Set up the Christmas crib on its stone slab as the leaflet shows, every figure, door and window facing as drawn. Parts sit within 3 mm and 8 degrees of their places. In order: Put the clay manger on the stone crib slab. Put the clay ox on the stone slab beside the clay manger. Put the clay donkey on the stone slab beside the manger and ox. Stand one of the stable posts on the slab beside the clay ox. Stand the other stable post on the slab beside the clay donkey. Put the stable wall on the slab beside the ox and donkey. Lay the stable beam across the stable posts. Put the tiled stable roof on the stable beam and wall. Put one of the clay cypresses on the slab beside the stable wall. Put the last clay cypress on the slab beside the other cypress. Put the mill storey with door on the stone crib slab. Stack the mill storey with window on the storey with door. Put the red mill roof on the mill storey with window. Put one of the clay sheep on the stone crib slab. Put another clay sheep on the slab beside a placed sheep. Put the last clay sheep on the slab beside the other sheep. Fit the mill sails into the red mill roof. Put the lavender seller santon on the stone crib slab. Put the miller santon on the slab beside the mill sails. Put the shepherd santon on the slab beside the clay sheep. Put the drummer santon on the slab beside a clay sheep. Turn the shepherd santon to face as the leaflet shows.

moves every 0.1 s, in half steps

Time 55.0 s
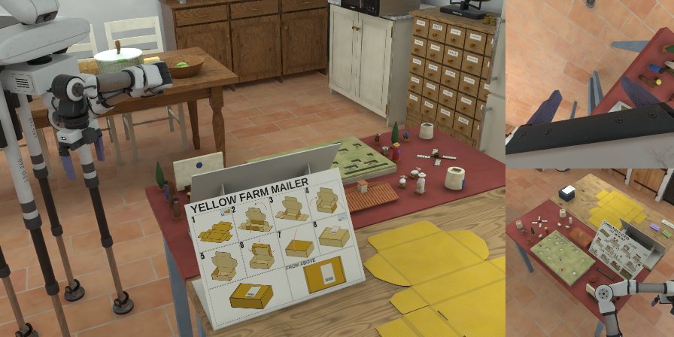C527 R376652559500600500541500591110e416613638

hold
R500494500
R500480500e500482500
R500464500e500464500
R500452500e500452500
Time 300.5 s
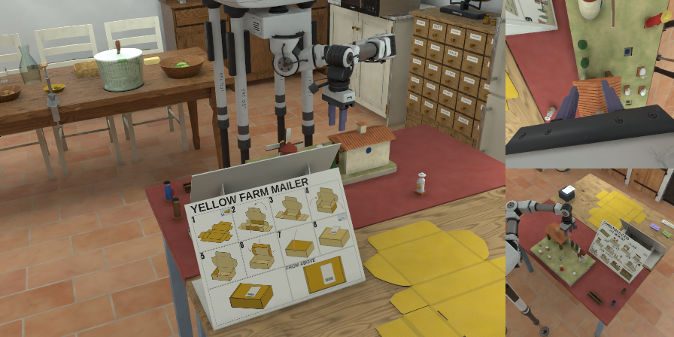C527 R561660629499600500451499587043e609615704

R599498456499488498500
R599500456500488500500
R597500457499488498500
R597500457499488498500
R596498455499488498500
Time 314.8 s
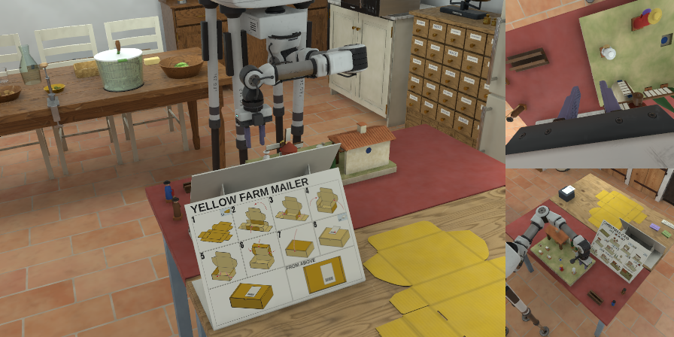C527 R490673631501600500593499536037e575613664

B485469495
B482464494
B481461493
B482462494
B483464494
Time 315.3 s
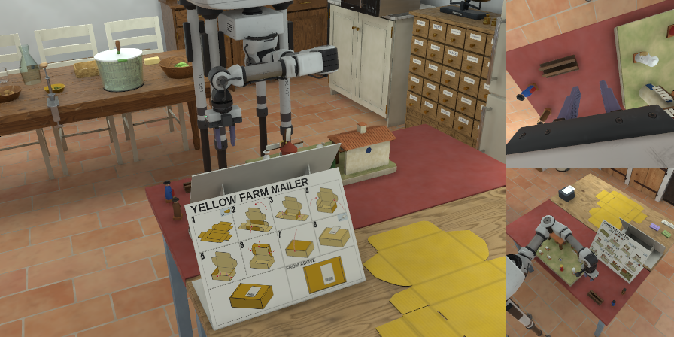C527 R465673633501600500594499534037e552613663

B485469495
B488474496
B491482497
B495491498
hold
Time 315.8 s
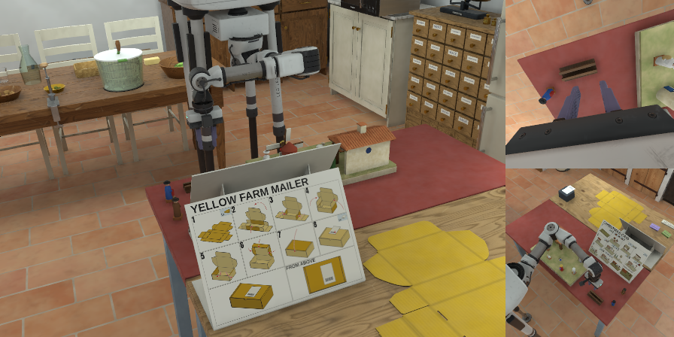C527 R452673634501600500594499533037e537613663

hold
hold
hold
R499498498500498500505
R497484495500494500500
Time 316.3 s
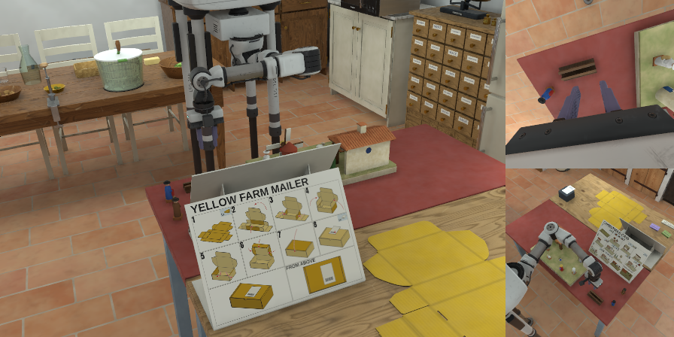C527 R452672633501600501594499534037e537613663

R495472487500484500500
R489478476500464500500
R484494466500444500500
R483506459500430500500
R483508459499422498500
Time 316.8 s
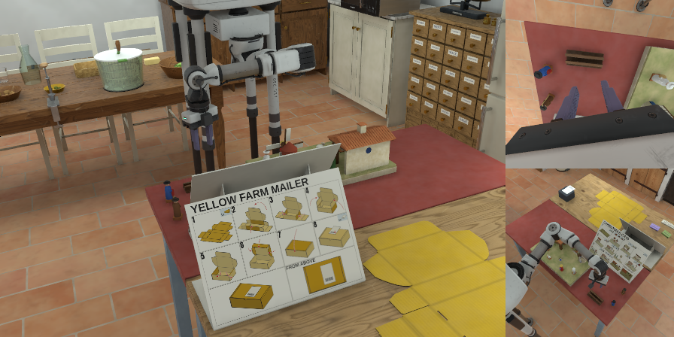C527 R449669626501600501570499571042e532609660

R486510465499420498500
R486510466497422499500
R486508466498422501500
R486508469498422501500
R487508471498420501500
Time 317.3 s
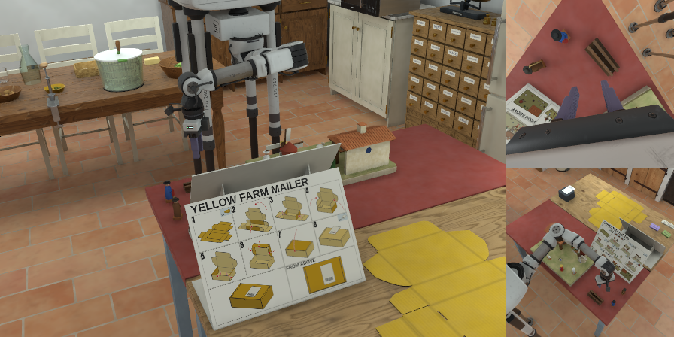C527 R445672617501600500506500600042e526607657

R488508473500420500500
R488506473500422500500
R488506473497422499500
R488506473497420499500
R489508474500420500500
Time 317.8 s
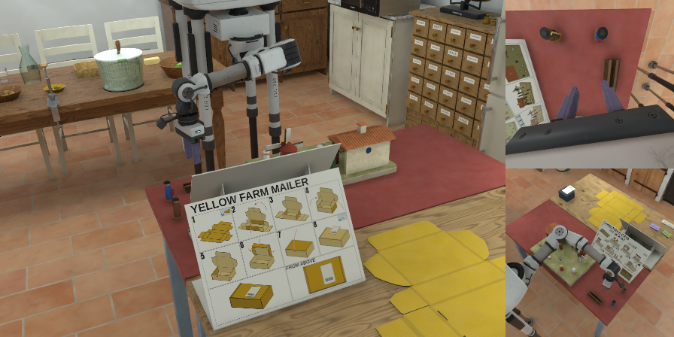C527 R442673610501600500438500578042e519605655

R489508474500422500500
R489508474498422501500
R488506473498422501500
R489506474500422500500
R488506473500420500500
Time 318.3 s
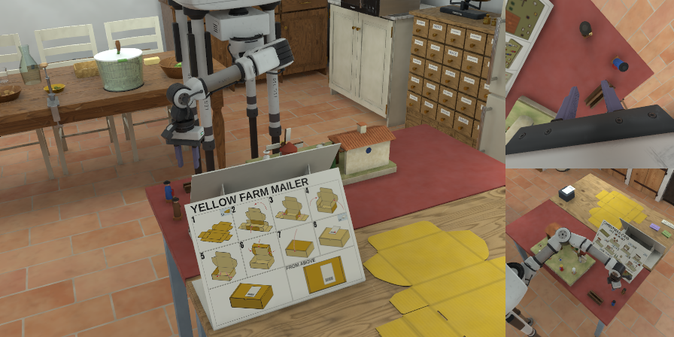C527 R438675603500600501402500518042e513604653

R488508473499420498500
R489508472497422499500
R488508473498422501500
R487508471498422501500
R486508469500422500500
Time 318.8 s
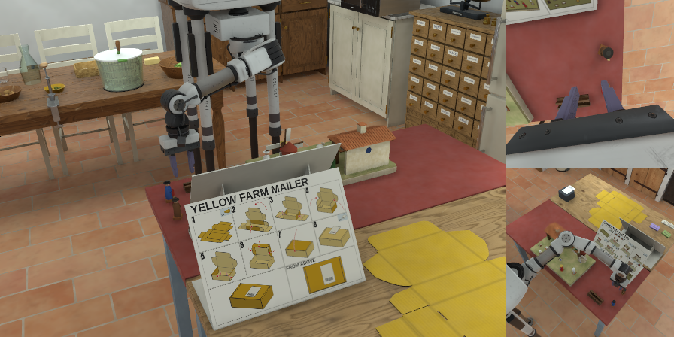C527 R435677595500600500414500449042e505603651

R487508468500420500500
R486510466500420500500
R486512465500422500500
R483514464500422500500
R485518463497428499500
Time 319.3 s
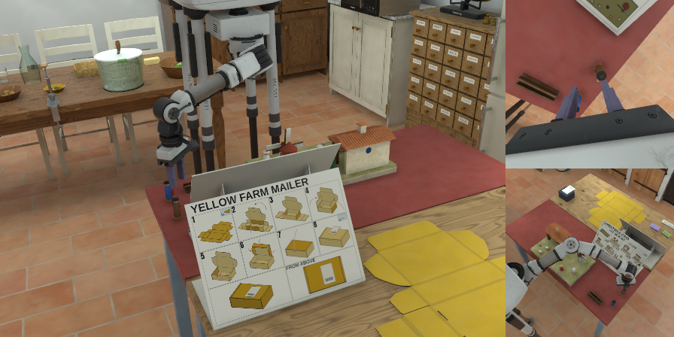C527 R431680586500600500469500405042e495606649

R486522465497436499500
R489532472500460500500
R492538481500482500500
R496526493
R501508497
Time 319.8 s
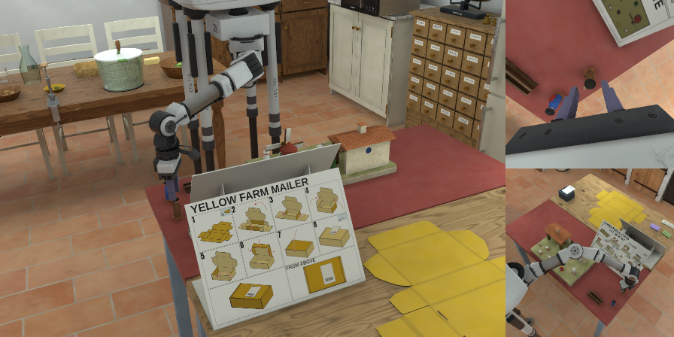C527 R429687581500600500494500400042e488612647

hold
R500500500
hold
hold
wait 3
R499526498500498500500
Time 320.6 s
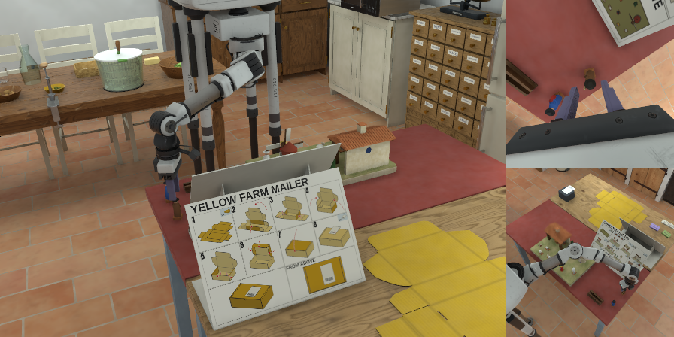C527 R429687581500600500493500400042e488612647

R499552498501498502500
R497562499
R499552498
R498540501
R501530502
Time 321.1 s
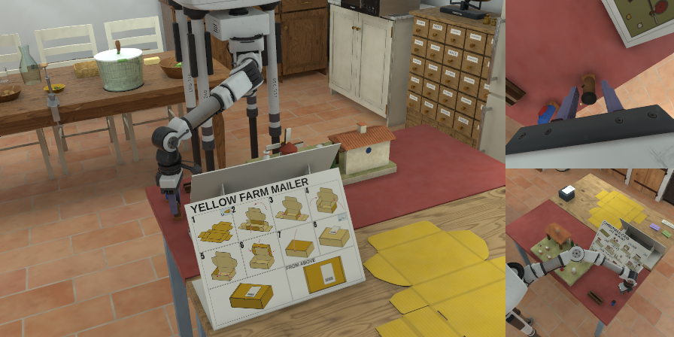C527 R429700581500600500494500400042e487619645

R500518500
hold
hold
R500498500500500500460
R500500500500500500460
R500500500500500500460
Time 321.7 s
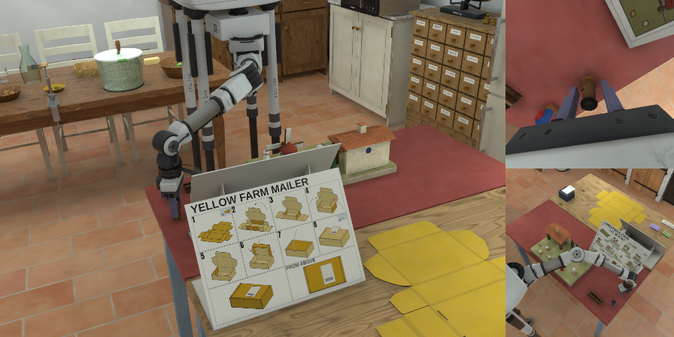C527 R428702581499600500494500400042e487620645

hold
R500500500500500500460
hold
R500498500
R500492500
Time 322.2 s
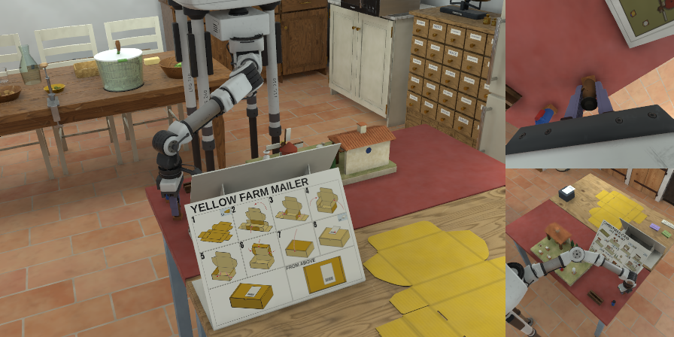C527 R428702581499600500494500400022e487620645

R500486500
R500478500
R500474500
R500482500
hold
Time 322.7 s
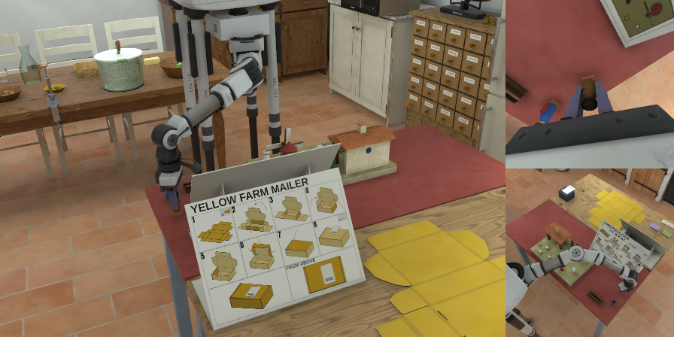C527 R429697581499600500494500400022e488617646

hold
R500476500
R501452502
R508426507500502500500
R517418516500506500500
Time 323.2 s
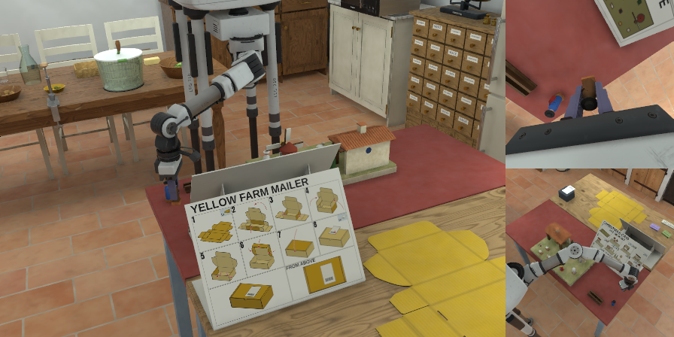C527 R430686582499600500493500400022e489612647

R539418531500510500500
R557432551500512500500
R574454567501512502500e609466530
R580472573503514501500e620494533
R585488574503516501500e622512537
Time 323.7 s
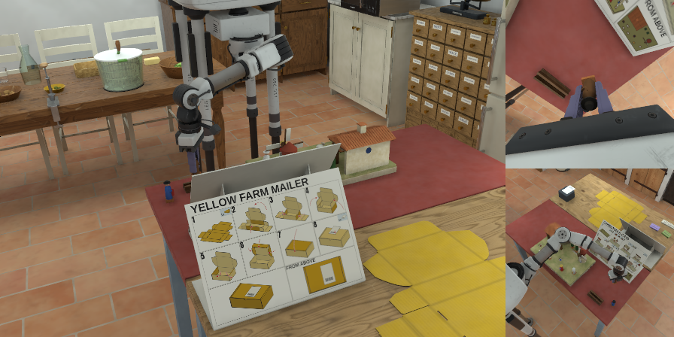C527 R447673597499600499482499402022e512601654

R586494576502518499500e611504545
R586498576502520499500e607510551
R585498577502520499500e603518556
R586500576501520502500e599514565
R590500574500520500500
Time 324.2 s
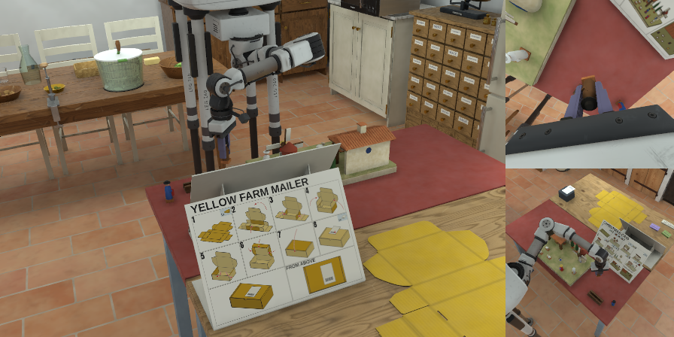C527 R469673616499600499465499407022e540603668

R590498574502522499500
R591498572502522499500
R592500569503524501500
R593498568501524502500
R594498565500522500500e564512602
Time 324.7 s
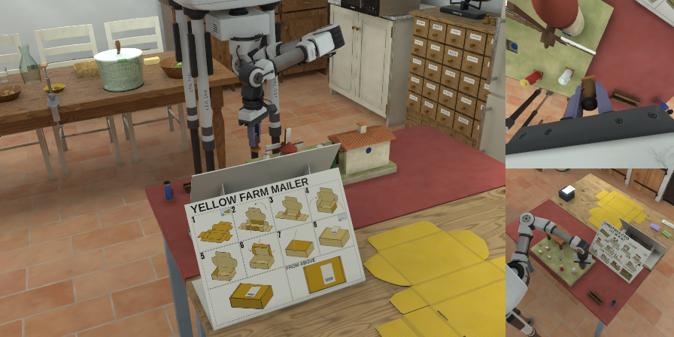C527 R494672635499600499446499416022e560602691

R596498564500522500500
R597500562502524499500
R598500561502524499500
R597498559500522500500
R599498558500522500500
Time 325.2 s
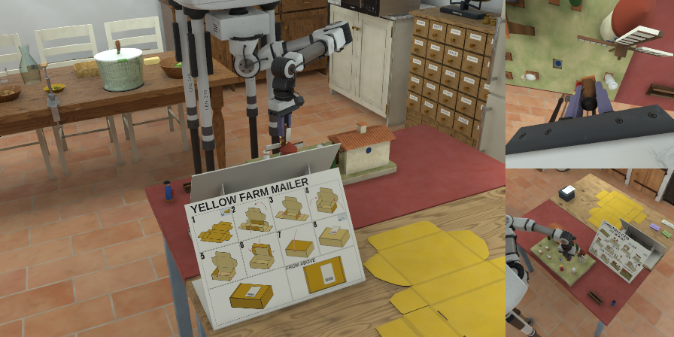C527 R519672651499600499430499429022e572606721

R600500555500522500500e515524612
R600500555502522499500e508528604
R601498552502520499500
R603498552499520498500e489504594
R602500550499520498500e486500592
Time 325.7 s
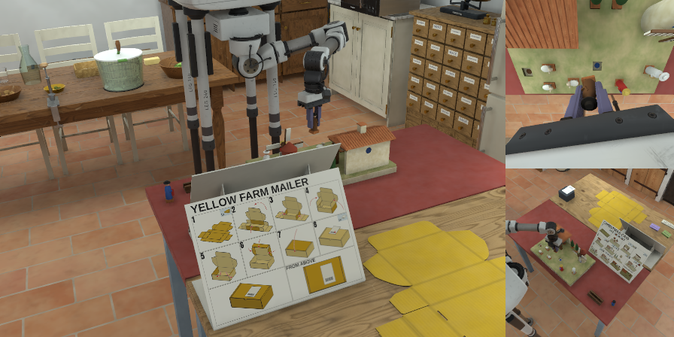C527 R546672664499600500417499444022e574611749

R602500550499518498500
R602502550500518500500
R604504551502516499500
R602512550502516499500
R598524547500514500500
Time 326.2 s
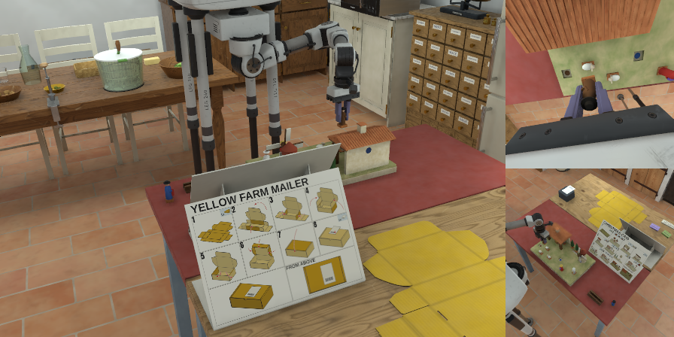C527 R573673677499600500410499457022e570615766

R586546542499512498500
R572564536501510497500
R545572524
R521570509
R505556502
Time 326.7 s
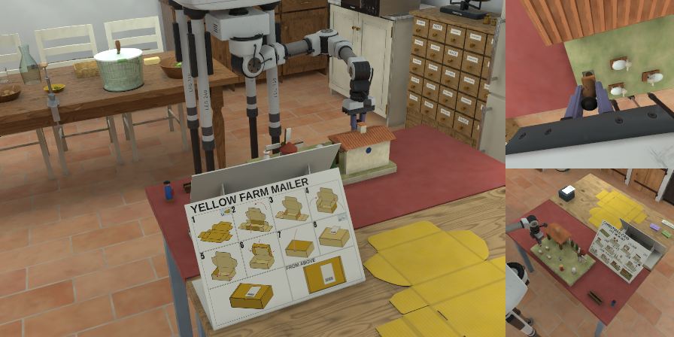C527 R586690684499600500408500462022e569624772

R500542500
R498522501
hold
R500500500
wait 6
R501502497
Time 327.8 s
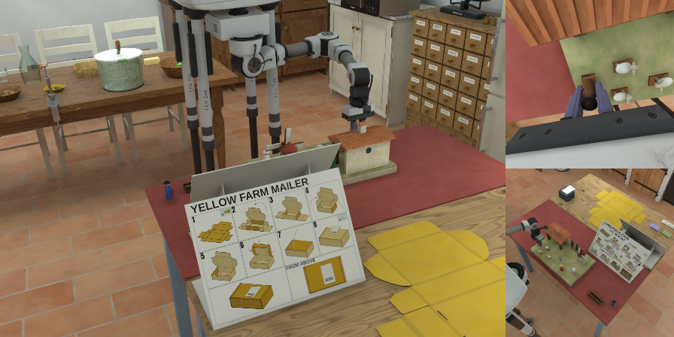C527 R586694684500600500408500462022e569627772

R501504497498502501500
R501504497
R500504500
R500506500
R500508500
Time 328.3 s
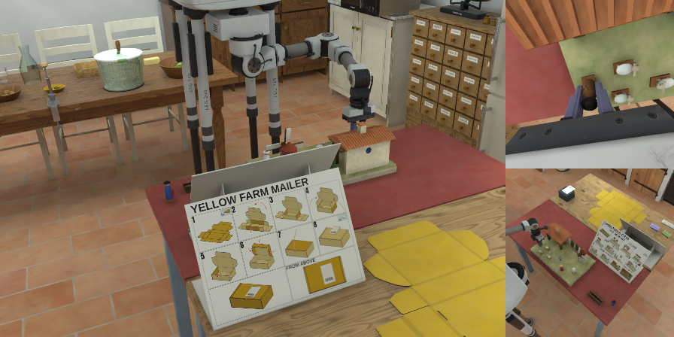C527 R586695684499600500407499463022e569628772

R500508500
R500508500
R500508500
R499508498
hold
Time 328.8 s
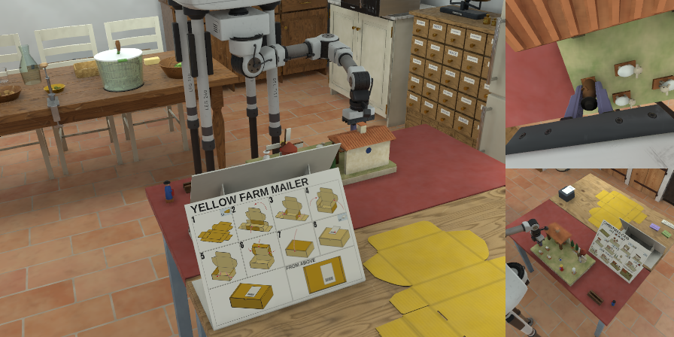C527 R586697683499600500407499463022e569629772

R500502500
hold
hold
hold
hold
hold
R500502500500500500515
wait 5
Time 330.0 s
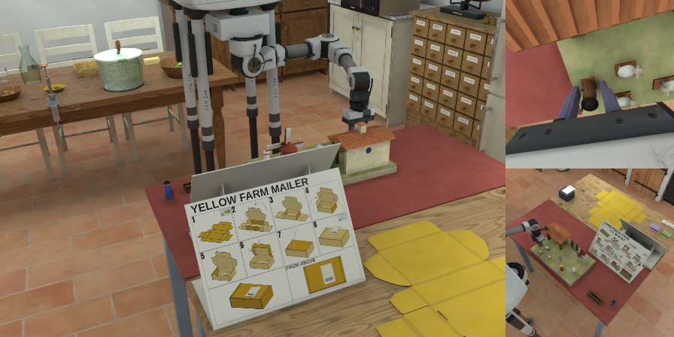C527 R586698683499600500407499463037e569629772

R500488500
R500466500
R500440500e498478501
R500416500
R494404497500504500505
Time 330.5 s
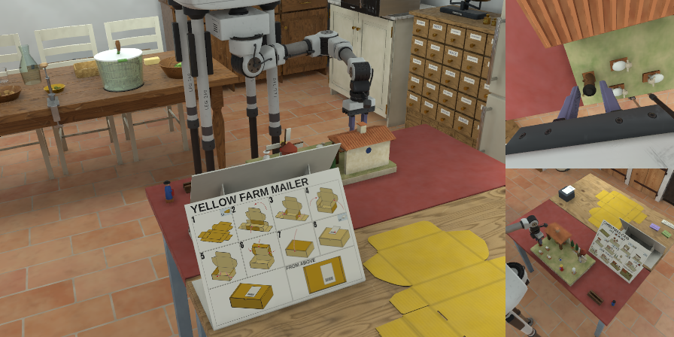C527 R586686683499600499407499463037e568624772

R482396492500510500500
R457408480501516502500
R430432467501522502500
R408460456500524500500
R398484455500526500500
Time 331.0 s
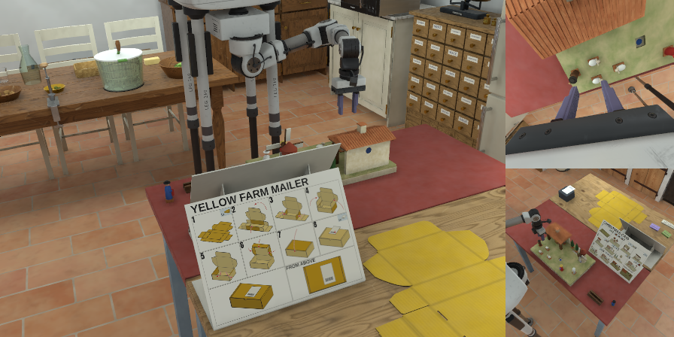C527 R572666677500600500403500477042e569613767

R395500452500528500500
R397508451500530500500
R397510451501532502500
R395510452499532503500
R395512452498534501500
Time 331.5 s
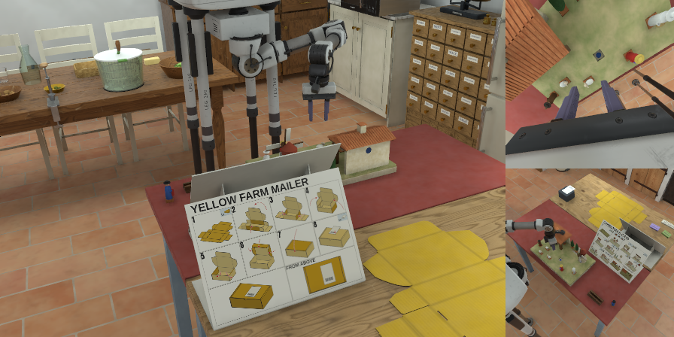C527 R545667665499600500400499505042e573611751

R396512454498536501500
R395512452498536501500
R395512452498536501500
R396512454500536500500e494506387
R396512454501538502500
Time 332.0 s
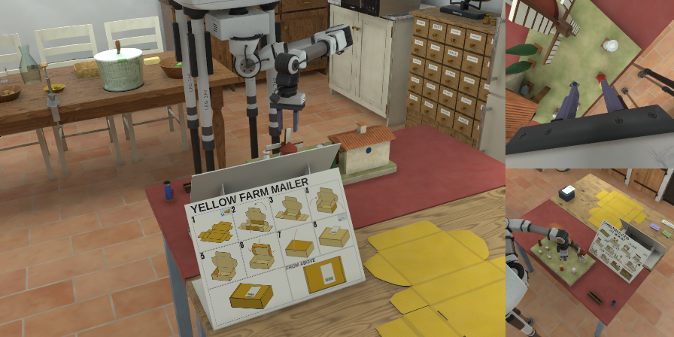C527 R517670653500600500407500537042e574611724

R397512451499538503500
R397512451498538501500
R397512453498536501500
R396512454498536501500
R395512452498536501500
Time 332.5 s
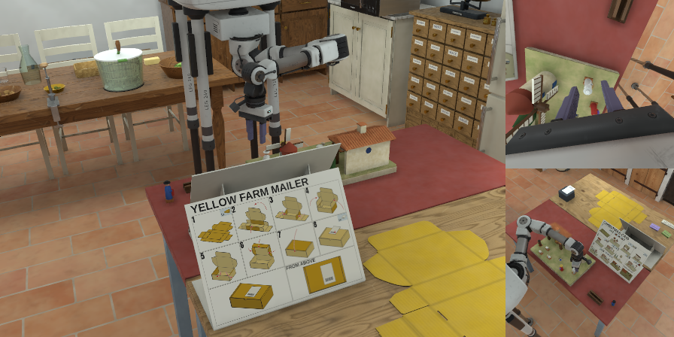C527 R490674640499600500425499566042e564612693

R395512452500534500500
R397512453500532500500
R397512453498532501500
R396512454498532501500
R396512454498530501500
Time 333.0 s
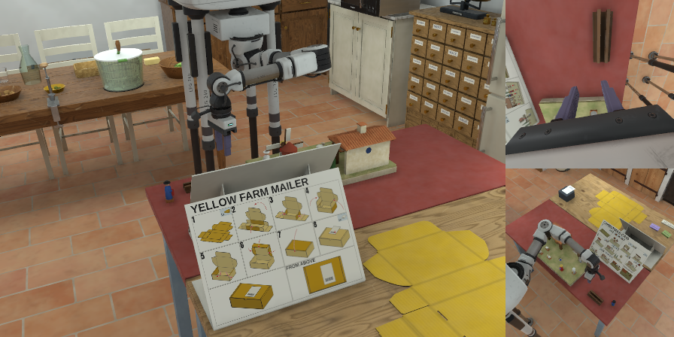C527 R462677628499600500448499585042e544614668

R395512452498526501500
R397512451498524501500
R397514453499522498500
R397514453497520499500
R400514454498514501500
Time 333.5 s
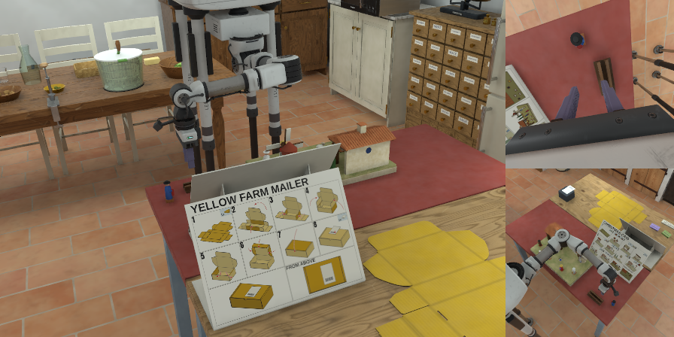C527 R435680616500600500468500595042e518617651

R409518458
R430526467498502501500
R457536480
R481532490
hold
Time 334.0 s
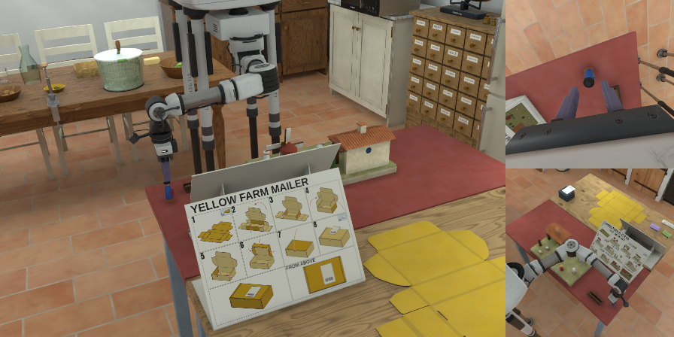C527 R419687609499600500471500596042e501622646

hold
R502500499500500500500
hold
hold
hold
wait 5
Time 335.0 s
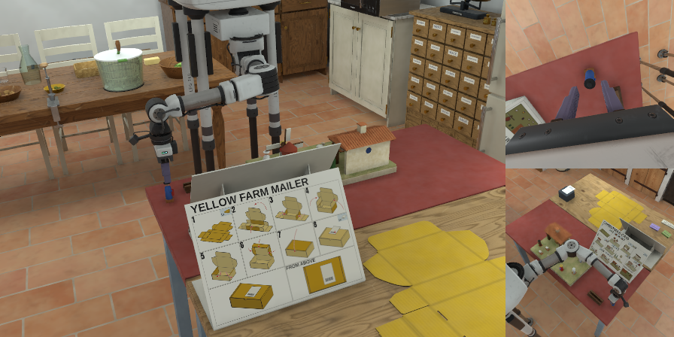C527 R419687608499600500471500596042e501622646

hold
hold
R500526500
R500550500501500497500
R498560501
R498552501
